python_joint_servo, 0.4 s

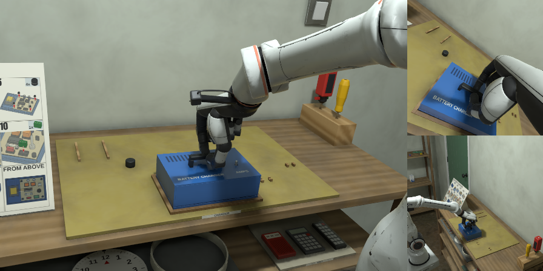R joints 10 -17 131 -12 30 -2, 530 -70 901, 5 -2 -100, 97 -22 5, 1, tips 25 49 154, 26 78 156, 9 64 89, -14 61 79, -32 59 72. Torso joints 346. Base. Camera -108 389 1310, 75 -52 -41, -53 -84 9
arm.servo_j([0.177, -0.291, 2.282, -0.211, 0.523, -0.027])
arm.gripper.move(0.001)
arm.move_thumb(0.025, 0.049, 0.154)
arm.move_index(0.026, 0.078, 0.156)
arm.move_middle(0.009, 0.064, 0.089)
arm.move_ring(-0.014, 0.061, 0.079)
arm.move_little(-0.032, 0.059, 0.072)
torso.move(0.346)
base.move(0.000, 0.000, 0.000)

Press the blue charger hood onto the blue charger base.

arm.servo_j([0.176, -0.283, 2.297, -0.209, 0.498, -0.015])
arm.gripper.move(0.000)
arm.move_thumb(0.027, 0.064, 0.148)
arm.move_index(0.029, 0.064, 0.149)
arm.move_middle(0.009, 0.063, 0.090)
arm.move_ring(-0.014, 0.062, 0.079)
arm.move_little(-0.030, 0.059, 0.072)
